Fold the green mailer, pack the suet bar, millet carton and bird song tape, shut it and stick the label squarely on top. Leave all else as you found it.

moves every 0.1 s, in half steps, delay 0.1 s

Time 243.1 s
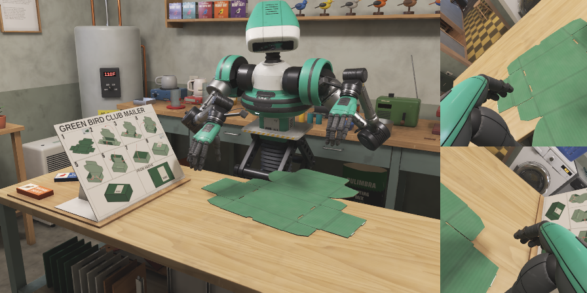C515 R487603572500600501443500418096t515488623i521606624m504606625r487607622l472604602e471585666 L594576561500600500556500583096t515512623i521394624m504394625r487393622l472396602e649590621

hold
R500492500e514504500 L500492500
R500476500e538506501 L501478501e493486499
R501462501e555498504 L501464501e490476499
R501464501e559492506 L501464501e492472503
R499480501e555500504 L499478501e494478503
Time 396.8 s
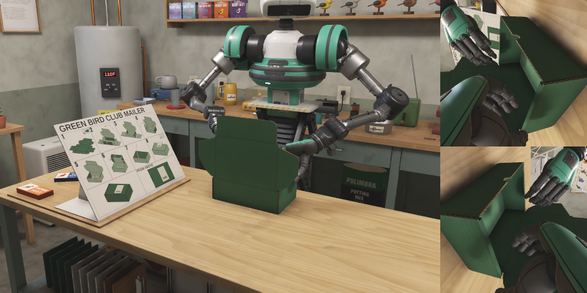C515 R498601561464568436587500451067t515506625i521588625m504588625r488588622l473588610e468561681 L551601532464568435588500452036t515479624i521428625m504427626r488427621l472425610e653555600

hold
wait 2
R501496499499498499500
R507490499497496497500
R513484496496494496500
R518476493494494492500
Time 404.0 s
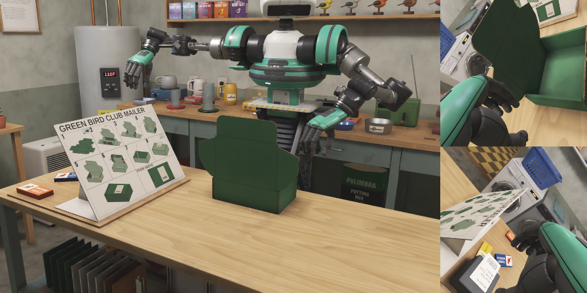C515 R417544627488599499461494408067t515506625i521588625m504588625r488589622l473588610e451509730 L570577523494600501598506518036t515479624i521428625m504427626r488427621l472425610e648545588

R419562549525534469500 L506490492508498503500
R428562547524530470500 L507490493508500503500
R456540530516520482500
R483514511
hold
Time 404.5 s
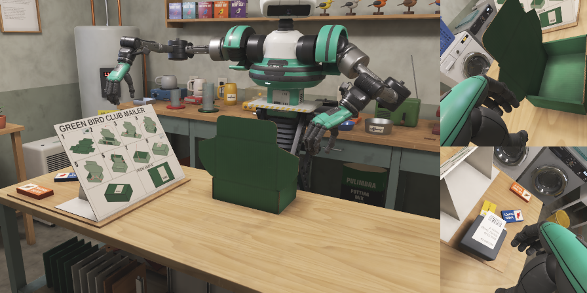C515 R401558638513598517442521421067t515506625i521588625m504588625r488589622l473588610e448514723 L571575522492599507598507518036t515479624i521428625m504427626r488427621l472425610e646545587

hold
hold
hold
R499500499
R499500499
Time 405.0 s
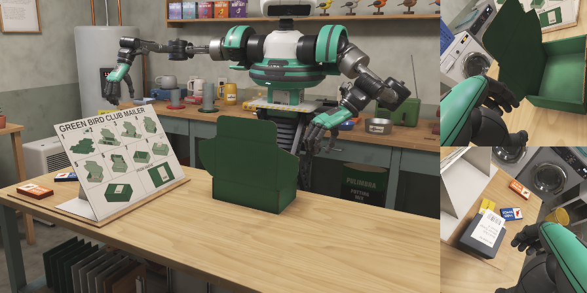C515 R401557638512598517442521421067t515506625i521588625m504588625r488589622l473588610e448514723 L571575522492599507598507518036t515479624i521428625m504427626r488427621l472425610e646545587

hold
hold
R476486518494508506500 L496464499497502500500
R452474537489518511500 L492430497494504500500
R439466547486522514500 L489410497493504499500
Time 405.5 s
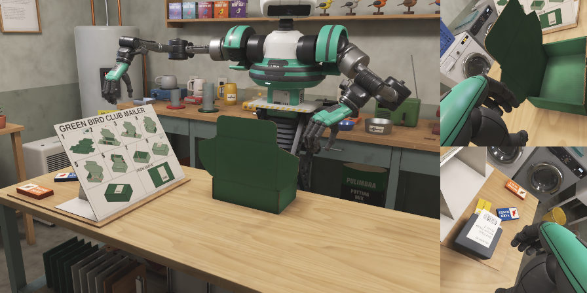C515 R396555641509599512437516424067t515506625i521588625m504588625r488589622l473588610e450512726 L571568521492600505598507517036t515479624i521428625m504427626r488427621l472425610e646543585

R439466547484522513500 L489412500493506499500
R441468545486522511500 L487412499493506499500
R445470541487520513500 L489420497493504499500
R466480525492514508500 L493450499496502499500
R487492510 L497482500
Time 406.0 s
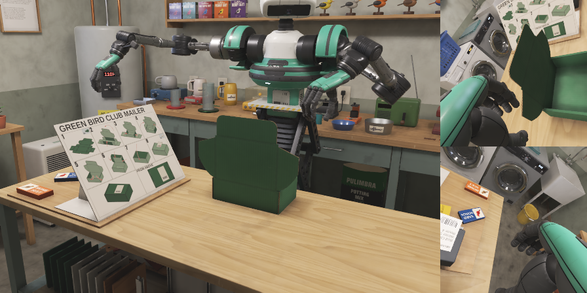C515 R382547651500600500423500436067t515506625i521588625m504588625r488589622l473588610e453508733 L568548521493600499599507513036t515479624i521428625m504427626r488427621l472425610e642537580

hold
hold
hold
hold
R501500501
hold
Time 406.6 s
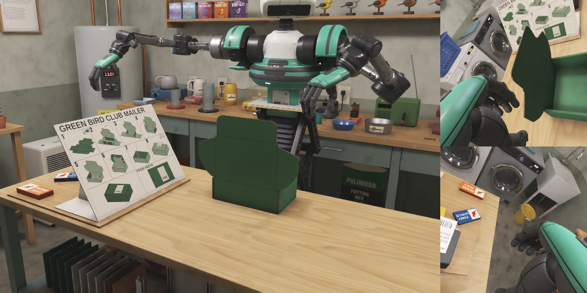C515 R382547651500600500423500436067t515506625i521588625m504588625r488589622l473588610e453508733 L568548521493600500599507513036t515479624i521428625m504427626r488427621l472425610e641537580

R501500501
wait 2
B500499502
B498495507
B497488514
B495482521
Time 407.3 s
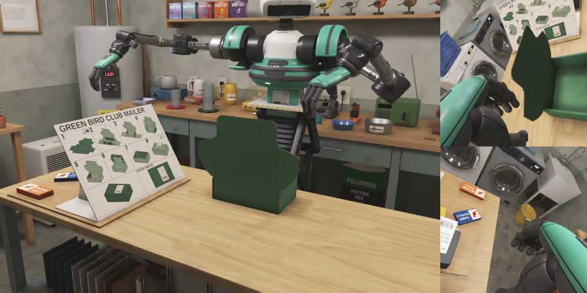C515 R382547650500600500424500435067t515506625i521588625m504588625r488589622l473588610e450508733 L569548522493600500599507514036t515479624i521428625m504427626r488427621l472425610e642537583

B493476528
B492471535
B491465542
B490461547
B489457552
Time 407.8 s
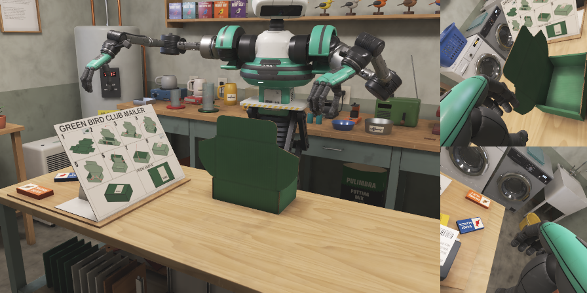C515 R375547638500600500432500426067t515506625i521588625m504588625r488589622l473588610e432508728 L577548534493600499596507526036t515479624i521428625m504427626r488427621l472425610e641537606

B489455555
B488452558
B487450560
B487449562
B488449562
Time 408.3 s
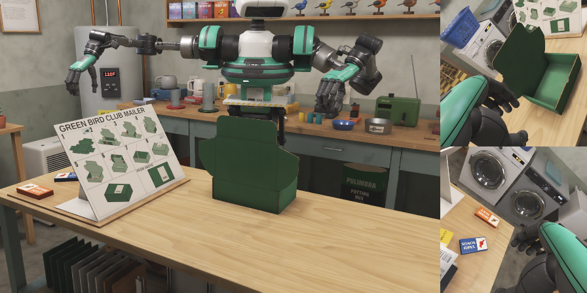C515 R368547617500600500449500414067t515506625i521588625m504588625r488589622l473588610e404508716 L587548556494600497589507545036t515479624i521428625m504427626r488427621l472425610e635537640

B488450560
B488452558
B489454556
B489457552
B490461548
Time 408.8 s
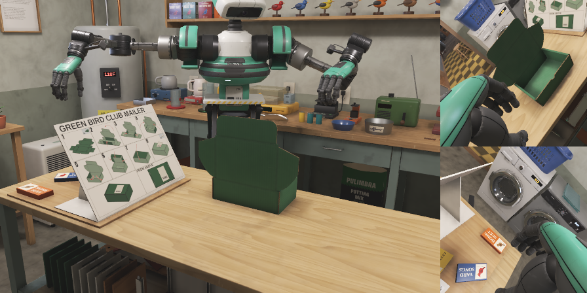C515 R365547593500600500469500405067t515506625i521588625m504588625r488589622l473588610e380508698 L592547581494600496577507563036t515479624i521428625m504427626r488427621l472425610e622537672

B491466542
B492470536
B493476529
B495482523
B496488515
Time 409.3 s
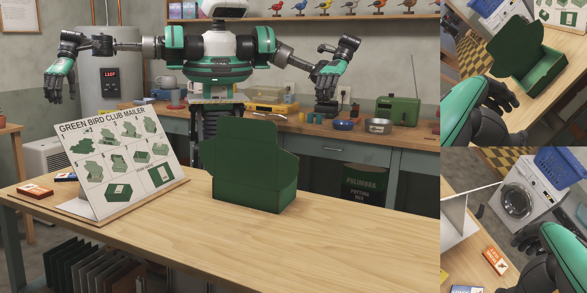C515 R366547578500600500482500402067t515506625i521588625m504588625r488589622l473588610e368508685 L592547596495600495568507573036t515479624i521428625m504427626r488427621l472425610e611537690

B498494507
hold
hold
hold
hold
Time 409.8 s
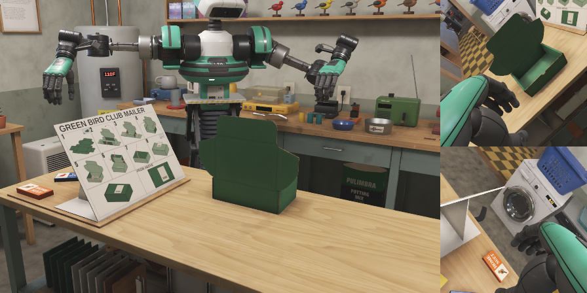C515 R367547576500600500484500401067t515506625i521588625m504588625r488589622l473588610e367508684 L593548598495600495567507574036t515479624i521428625m504427626r488427621l472425610e610537691

hold
hold
hold
hold
hold
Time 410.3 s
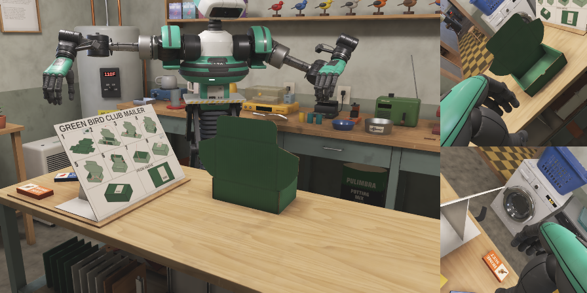C515 R367547576500600500484500401067t515506625i521588625m504588625r488589622l473588610e367508684 L593548598495600495567507574036t515479624i521428625m504427626r488427621l472425610e610537691

R500506500 L500506500
R500520500e500514500 L500518500e496524496
R500536500e500528500 L500534500e496544493
R500550500e501538499 L500552500e497558494
R500550497e500536500 L500550497e499556496
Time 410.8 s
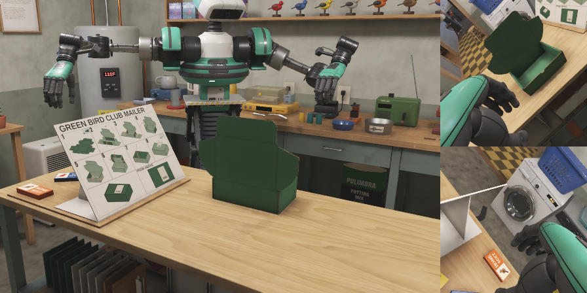C515 R367553576500600500484500401067t515506625i521588625m504588625r488589622l473588610e367512684 L593553598495600495567507574036t515479624i521428625m504427626r488427621l472425610e609544691

R501546499500500500500e501534499 L500548497e499552496
R500540500e501532499 L500540500e501546496
R499536501e500530500 L500536503e503544494
R499540501e500528500 L501538501e503546494
R500542500e500528500 L500542500e503548494
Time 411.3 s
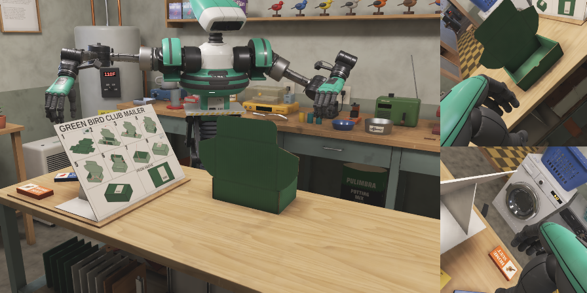C515 R367565575500600500484500401067t515506625i521588625m504588625r488589622l473588610e367521684 L593565598495600495567507574036t515479624i521428625m504427626r488427621l472425610e609558690

R500542500e503528500 L500542500e503548494
R501538501e501528501 L501538501e503548494
R500532503e501524501 L501530501e504544493
R500518503e503520503 L500518503e504538490
L499504501
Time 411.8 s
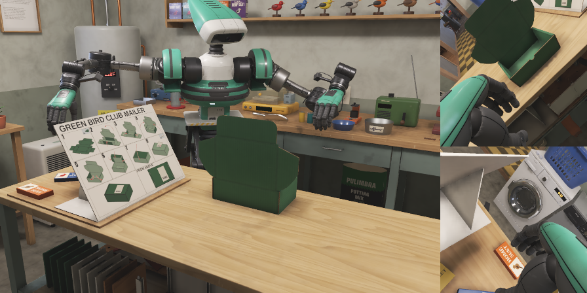C515 R367575576500600500484500401067t515506625i521588625m504588625r488589622l473588610e368527684 L593575598495600495567507574036t515479624i521428625m504427626r488427621l472425610e610570689

hold
R499496501
L500502503
hold
R493504490500504500500m500499500
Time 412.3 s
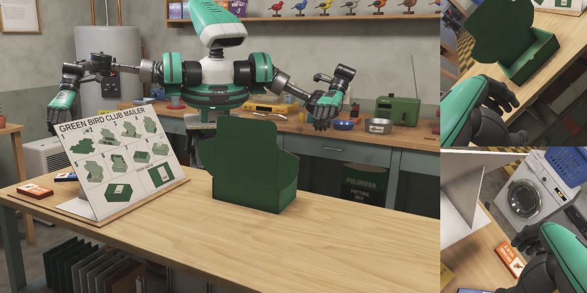C515 R367574576500600500484500401067t515506625i521588625m504588625r488589622l473588610e368527684 L593575599495600495567507574036t515479624i521428625m504427626r488427621l472425610e610570688

R468512465500514500500
R443518441500526500500
R431524431500532500500
R431524431500532500500
R439528436499528501500
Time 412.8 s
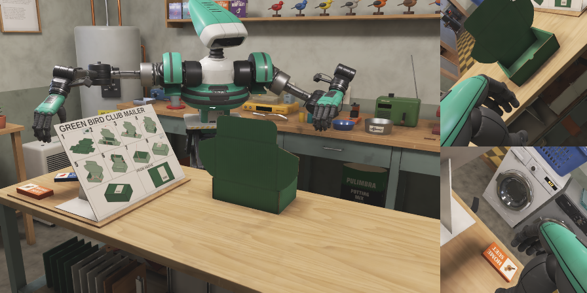C515 R355578564501600500466500406067t515506625i521588625m504588625r488589622l473588610e371545668 L593575598495600495567507574036t515479624i521428625m504427626r488427621l472425610e610570688

R449532443499526501500
R458538455500522503500
R468546465500516503500
R477558477500510503500
R487566487
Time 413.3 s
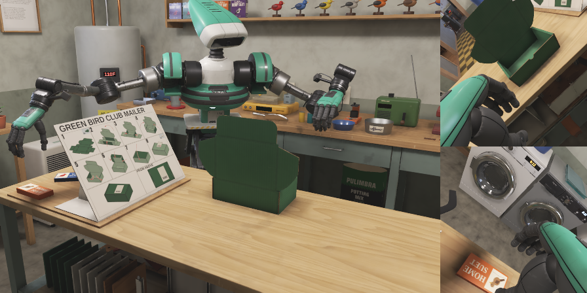C515 R344589552501600500449501414067t515506625i521588625m504588625r488589622l473588610e381553653 L593575598495600495567507574036t515479624i521428625m504427626r488427621l472425610e610570688

R494572494499502501500
R499564499
R501538501
hold
hold
